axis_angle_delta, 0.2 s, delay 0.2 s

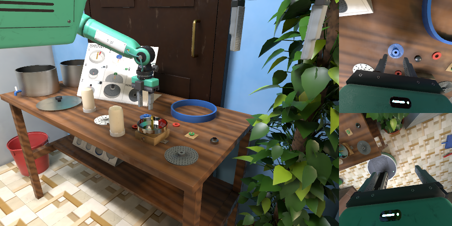R 357 -320 1118, 1 -1 -100, 0 -100 1, 110. L 533 234 808, -1 0 -100, 19 -98 -1, 46. Camera -37 -487 1167, 65 65 -39, 71 -70 1

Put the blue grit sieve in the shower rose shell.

right position: 0.0 0.0 0.0; rotation: 0.76 -0.02 0.65 0.1
left position: 0.1 0.0 -1.3; rotation: 0.25 -0.97 0.04 0.2
